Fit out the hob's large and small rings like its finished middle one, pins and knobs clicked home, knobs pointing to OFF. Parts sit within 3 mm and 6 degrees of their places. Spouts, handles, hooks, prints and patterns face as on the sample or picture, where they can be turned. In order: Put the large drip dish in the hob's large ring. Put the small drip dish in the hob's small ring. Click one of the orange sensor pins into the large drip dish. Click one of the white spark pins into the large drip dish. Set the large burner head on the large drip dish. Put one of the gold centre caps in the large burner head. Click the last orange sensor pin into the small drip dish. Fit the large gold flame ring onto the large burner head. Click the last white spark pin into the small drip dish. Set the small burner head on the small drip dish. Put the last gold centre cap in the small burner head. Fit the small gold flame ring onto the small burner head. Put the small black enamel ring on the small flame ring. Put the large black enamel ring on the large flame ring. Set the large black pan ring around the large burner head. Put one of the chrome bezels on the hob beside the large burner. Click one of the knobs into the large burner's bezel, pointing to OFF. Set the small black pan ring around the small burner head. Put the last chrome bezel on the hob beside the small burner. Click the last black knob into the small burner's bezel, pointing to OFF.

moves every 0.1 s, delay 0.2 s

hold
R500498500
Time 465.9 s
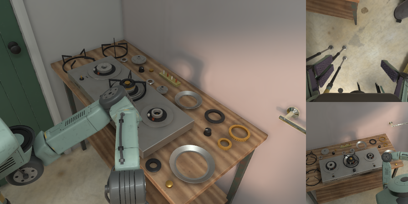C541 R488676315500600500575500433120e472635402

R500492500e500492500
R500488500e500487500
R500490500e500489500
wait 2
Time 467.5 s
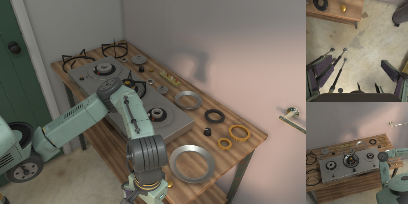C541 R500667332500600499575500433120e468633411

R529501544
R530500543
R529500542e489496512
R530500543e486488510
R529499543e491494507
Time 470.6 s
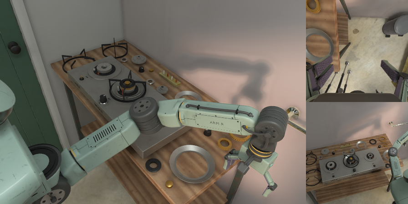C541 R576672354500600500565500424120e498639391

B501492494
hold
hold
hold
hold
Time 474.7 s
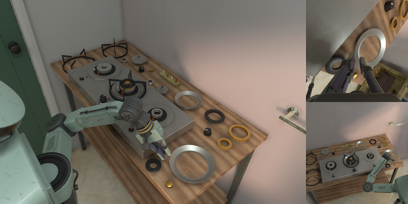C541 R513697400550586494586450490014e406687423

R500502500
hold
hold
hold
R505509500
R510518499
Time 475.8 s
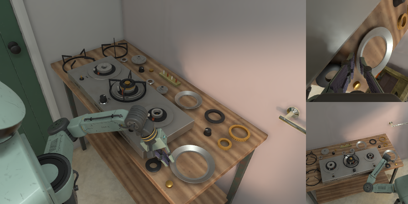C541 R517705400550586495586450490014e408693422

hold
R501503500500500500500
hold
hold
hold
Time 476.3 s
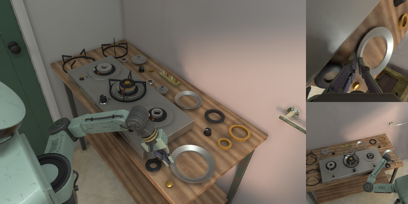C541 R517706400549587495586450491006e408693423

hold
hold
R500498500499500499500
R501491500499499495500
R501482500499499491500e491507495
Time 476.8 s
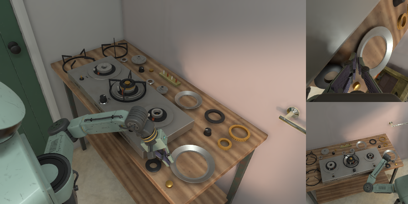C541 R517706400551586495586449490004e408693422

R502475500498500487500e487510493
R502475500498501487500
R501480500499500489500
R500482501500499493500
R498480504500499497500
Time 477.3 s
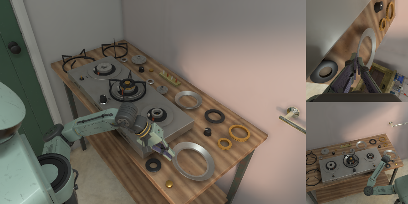C541 R518695400567574493574433492001e403698419

R491477513499495499500
R482476528500489499500e483485499
R475477537500485499500e476485495
R471478542500483500500e475487493
R471481543500483500500e479489493
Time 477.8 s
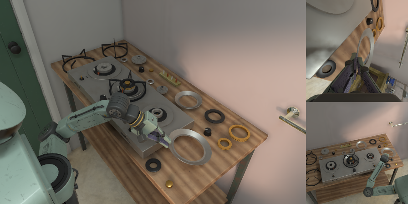C541 R512683408571571501571429501001e399695419

R471483543500483500500e480489493
R470483544500482500500e481488493
R469483544501482500500e481487492
R470484543501483500500e484487493
R471484543500483500500e485487494
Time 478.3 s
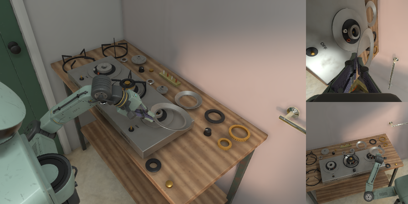C541 R496673432566571523567430524001e387688415

R470484544500482500500e487485495
R469484544501482500500
R469487543501482500500
R469490545501482500500e492489496
R469493545501482500500e492488496
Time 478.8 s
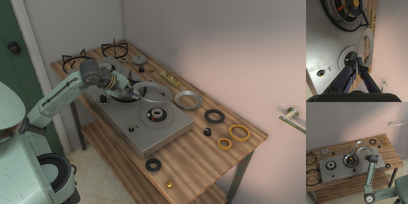C541 R481665453557571542557430542001e379680412

R468496545501481500500e494490497
R468499545501481500500e496494498
R469500545500482500500e499494500
R469502545500482500500e500493501
R469505544501482500500e502495502
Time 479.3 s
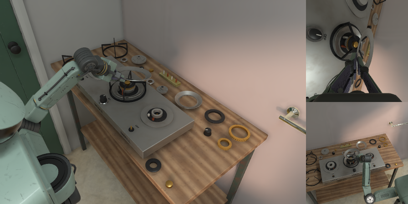C541 R461662481537571560537430561001e376675410

R468507544501482500500e505497504
R469509544501482500500e505496504
R470512543501482500500e507498505
R470512543501482500500e510497507
R474515538501485500500e510498507
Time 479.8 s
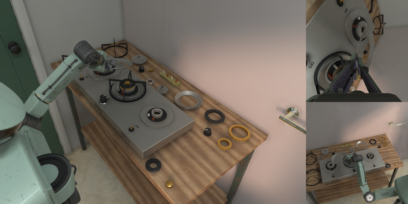C541 R443666505514571569514430570001e378672412

R479518530501488501500
R488517518501492501500
R495514508
R501508502
R501503500
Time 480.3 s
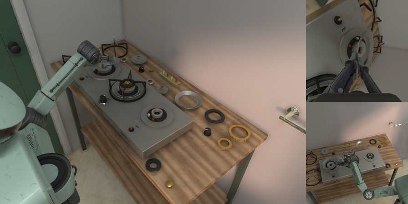C541 R432674521498571570498430571001e383671415

hold
hold
hold
R501500500
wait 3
R500507500
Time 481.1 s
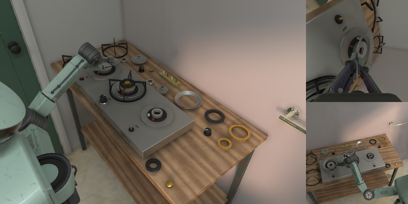C541 R432675521498571570499430571001e383673415

R501514501501500499500
R501518500e495509496
R500518498e495508496
R499517497
R499519497499500500500
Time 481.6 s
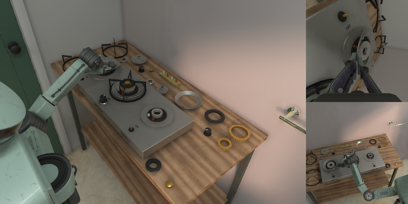C541 R432681521499570571498429570001e382676414

R500518497
R500515497
R500509498
hold
R500502500
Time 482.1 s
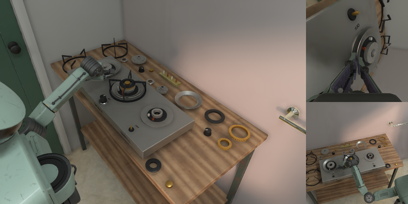C541 R432690520498570572499428570002e380682412

hold
R500500500500500500500
hold
hold
hold
R500500500500500500500
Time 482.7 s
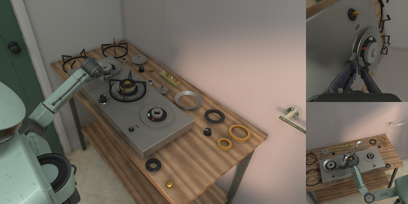C541 R432690520498569572499428569002e380683412

hold
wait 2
R500501500499500500510
R500501500499500500503
hold
R500496496498500499500
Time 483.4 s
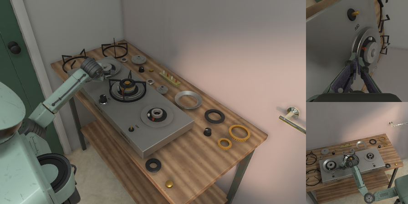C541 R432690520498568573500427568002e380683412

R500490489497499498500
R501483489
R503479494499500500500
R514477494499502500500e506484507
R529475489498503500506e512480511
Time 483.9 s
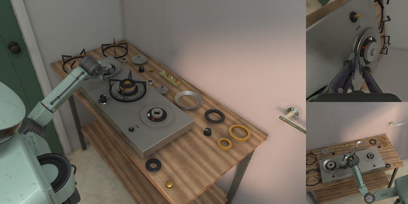C541 R432686516498570571498429570008e379682412

R541478484497504500500e517482513
R546484482497505500500e519484513
R548488481497505501500e523486514
R549490481496505501500e526489514
R549492481496506500500e526488513
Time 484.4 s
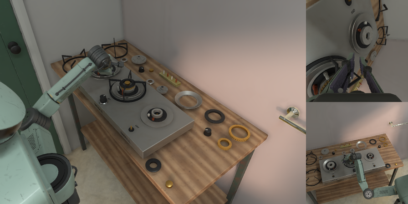C541 R449674510503573568503432573014e386673417

R549495481496506500500e525489511
R548497481497505500500e528493512
R549498481497505500500
R549501480496505500500
R551503480496506501500
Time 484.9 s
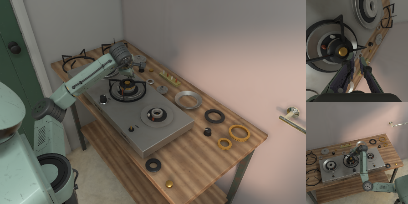C541 R476670499509578562511437577014e401667424

R549508481497506501500
R549513480497505500500
R547517481497505500500
R547518481497505501500
R546518482497505501500e528494502
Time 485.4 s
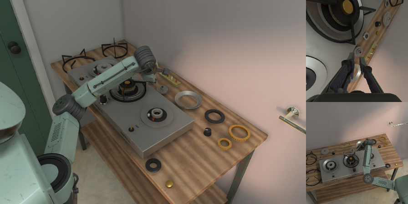C541 R503673488514582556519443580014e420667429

R546519481497505501500e529493501
R544521482497505501500e531501499
R543526483497505501500e531507498
R533528487498504500500e522511497
R517530493e509516499
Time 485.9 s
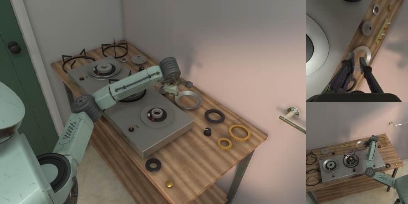C541 R529684478516585549528448581014e437667429

R506526497499501499500e500515499
R501517500e498509500
R500505500e498503500
R499503500
hold
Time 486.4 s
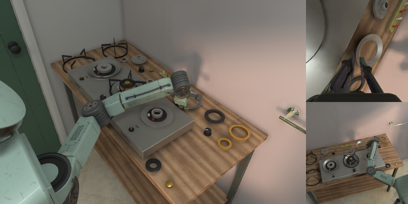C541 R538698475518587547531450581014e443673429

hold
hold
R502509505
R504518510
R504518510
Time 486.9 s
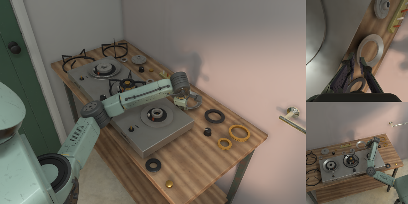C541 R538699475518587547531450581014e443674429

R503513507
R502507504
R501503502
R500503501500500500486
R500503501
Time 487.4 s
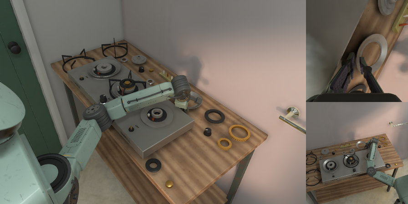C541 R540705479518587546531450581014e445677428

hold
hold
hold
hold
hold
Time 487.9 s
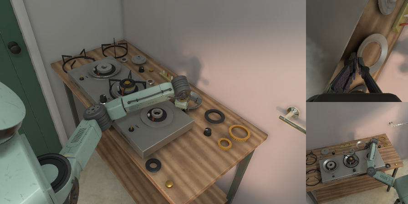C541 R540706479518587547531450581005e445677428

hold
R500497500502500500500
R500492501505500498500e493497501
R500485501508500496500e491495502
R501479502512500495500e489495502
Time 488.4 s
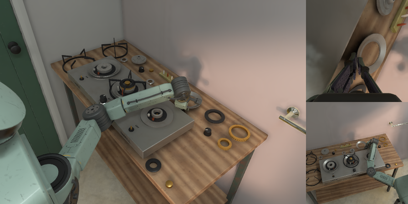C541 R540705479519585550531447579003e444678428

R501479501512500495500
R501483500510500496500
R499484500507500498500
R497482498503501499500
R488480490500504500500e484493501
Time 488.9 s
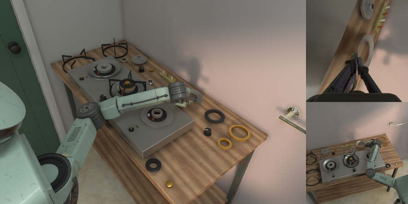C541 R540695480525571565526430567001e438676429

R474482479500508500500e466497501
R464483473500511500500e453502499
R460485470499512500500e451504497
R460485468499512500500e454503494
R460485468500512501500e454506491
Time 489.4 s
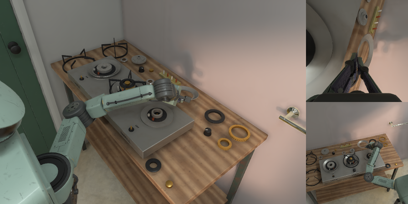C541 R528685470534570563534429562001e425675429

R459484468500513501500e455505488
R460486469499513501500e456507486
R460487469499513500500e457508483
R460487468499512500500
R464492472499511501500
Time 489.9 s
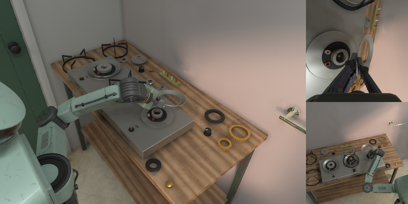C541 R508678454546570554546429553001e400678423

R473501479499508501500
R484506487500505500500
R493508494500503500500e490508492
R498507499
hold
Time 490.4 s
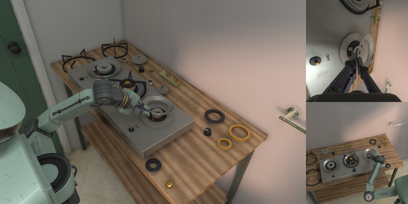C541 R492676441555570545555429544001e385685414

hold
hold
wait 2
R500509500
R500517501
R499521500
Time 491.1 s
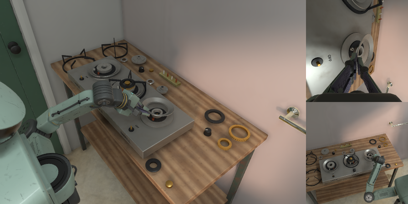C541 R492677441555571544555429544001e384685413

R497521498
R497520497e494514491
R497517498e494510492
R498511499
hold
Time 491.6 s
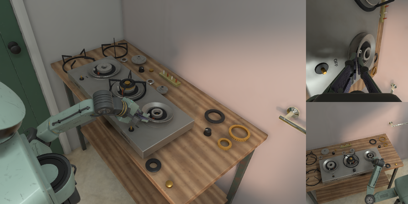C541 R491686441556570545555429544001e381694409

hold
hold
R500501500498500501510
R500501500498500501503
R497498497
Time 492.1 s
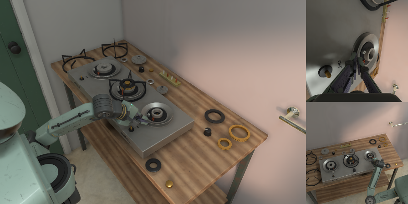C541 R490690440556570545555428543002e380696408

R492491493
R491483493
R495478496499500502500
R498476498496500506500e506466516
R497474498492500510500e512454520
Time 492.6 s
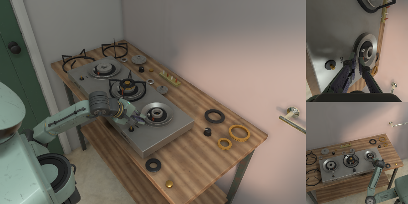C541 R487685438555571544555430544008e379694408

R495473496489500513500e517449520
R495474495488500514500e512439514
R496480496490500513500e506438504
R496489497492500511500e503452499
R497499498494500507500e500472497
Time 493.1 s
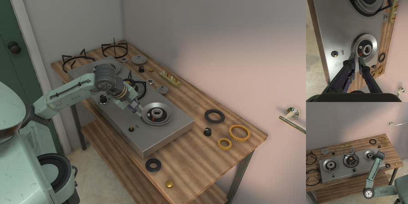C541 R485671436538588530568452555008e385669417

R499505499
R499507500
hold
hold
R500500500
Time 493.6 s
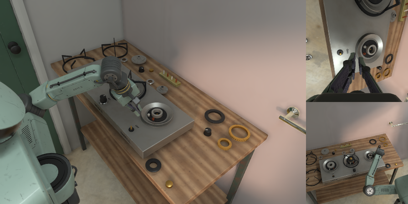C541 R484671435530592524572462558008e385655416

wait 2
B501501500
B503505500
B507510500
B511516500
B514521500
B517525500
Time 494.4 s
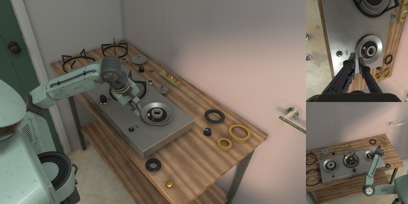C541 R484671438530592524572461558008e385656418

R500500500 B520530501
B523534501
B524536500
B526539500
B527541501
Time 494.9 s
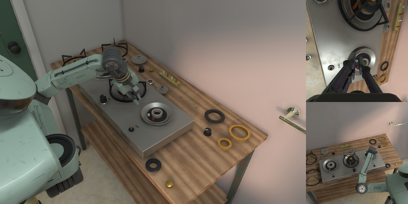C541 R482671456530592524572461558008e383656436

B528541501
B528542500
B528542500
B527541501
B526538501
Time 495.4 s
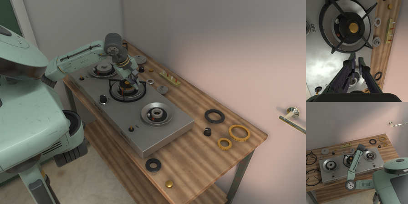C541 R480671482530592524572461558008e381656463

B524535500
B522532500
B520529500
B517526500
B514521500
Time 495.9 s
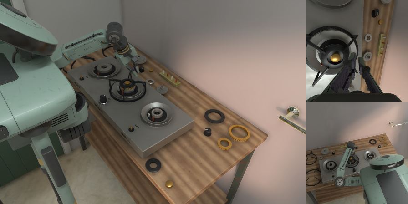C541 R478671508530592524572462558008e379656488

B511516501
B507510501
B503505500
hold
hold
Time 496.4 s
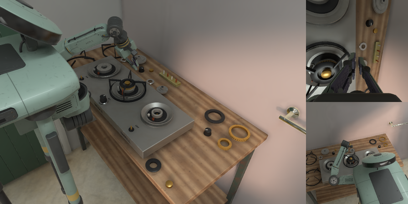C541 R476671521530592524572462558008e378656500

hold
hold
R500499500500500500518
R503492502
R509486505499499502500
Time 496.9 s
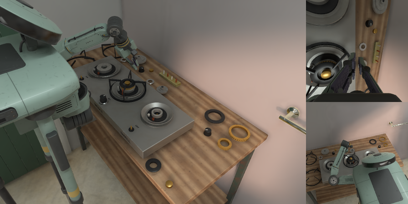C541 R476671520530592524572461558008e378656501

R523490513496498505500
R537499522493497508500e546476517
R544504526493497509500e553467513
R545505527493496508500e555470509
R544505527493496508500e561482509
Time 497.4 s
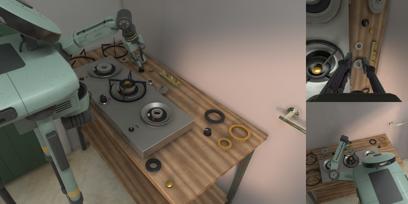C541 R486668526523595519572470562026e391648506

R544506526493496508500e565492507
R545510526493496508500e570498504
R542516525494497507500e565503499
R532529519496498505500
R520541512498498503500
